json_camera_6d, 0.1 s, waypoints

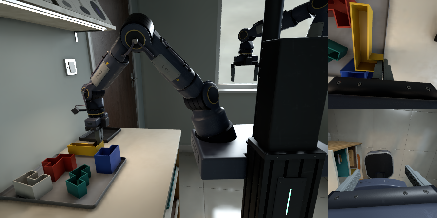R 436 -164 1032, 4 96 27, 100 -3 -2, 110. L -274 144 813, 3 96 27, 17 -27 95, 2. Base. Camera 431, -3 -96 -27
{"right": {"position": [0.436, -0.164, 1.032], "rotation": [0.009, -0.266, 0.964, 0.999, -0.032, -0.018], "gripper": 0.110}, "left": {"position": [-0.274, 0.144, 0.813], "rotation": [-0.986, -0.015, 0.168, 0.166, -0.267, 0.949], "gripper": 0.002}, "base": [0.000, 0.000, 0.000]}

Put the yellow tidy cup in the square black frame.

{"right": {"position": [0.436, -0.164, 1.032], "rotation": [0.009, -0.266, 0.964, 0.999, -0.031, -0.017], "gripper": 0.110}, "left": {"position": [-0.276, 0.101, 0.801], "rotation": [-0.966, -0.039, 0.257, 0.258, -0.264, 0.929], "gripper": 0.000}, "base": [0.000, 0.000, 0.000]}
